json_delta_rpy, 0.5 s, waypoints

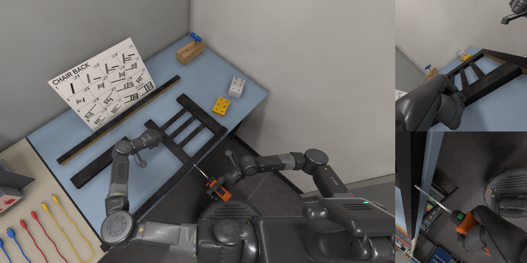R 222 236 11, -62 78 -1, 10 7 -99, 0, tips 14 42 119, 18 57 122, 4 45 120, -12 51 121, -30 60 109. L 466 476 33, 21 -30 -93, -67 64 -36, 0, tips 21 -44 80, 17 -51 125, 6 -43 75, -10 -40 66, -23 -39 60. Base. Camera 106 354 930, 42 -7 -90, -1 -100 7

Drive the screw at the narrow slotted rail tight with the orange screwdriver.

{"right": {"position": {"x": 6.4, "y": 5.2, "z": 1.3}, "rotation": {"roll": -0.2, "pitch": 0.9, "yaw": 0.4}, "thumb": {"thumb_x": 3.4, "thumb_y": 30.8, "thumb_z": -16.7}, "index": {"index_x": 1.8, "index_y": -18.1, "index_z": -6.5}, "middle": {"middle_x": 0.7, "middle_y": -4.2, "middle_z": -2.2}, "ring": {"ring_x": -0.1, "ring_y": -0.2, "ring_z": 0.4}, "little": {"little_x": 1.5, "little_y": -2.0, "little_z": 0.5}}, "left": {"position": {"x": -4.2, "y": -6.4, "z": -25.0}, "rotation": {"roll": 0.7, "pitch": 2.1, "yaw": -1.0}, "thumb": {"thumb_x": 0.4, "thumb_y": -0.8, "thumb_z": 0.4}, "index": {"index_x": -0.9, "index_y": -3.0, "index_z": -0.3}, "middle": {"middle_x": 0.0, "middle_y": 0.0, "middle_z": -0.1}, "ring": {"ring_x": 0.2, "ring_y": 0.0, "ring_z": 1.0}, "little": {"little_x": 0.0, "little_y": 0.0, "little_z": -0.1}}, "base": {"forward": 0.2, "left": 0.2, "turn_left": 0.0}}
